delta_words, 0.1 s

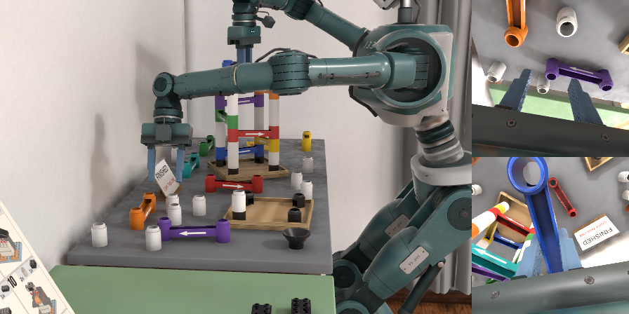R 23 153 1766, 0 100 0, -47 0 -88, 23. L -165 361 1417, -4 94 -34, 99 0 -12, 52. Base. Camera 486, 0 22 98, 100 1 0

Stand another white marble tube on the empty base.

R down 10 tipaway 0 close 23 L right 0 B500500500
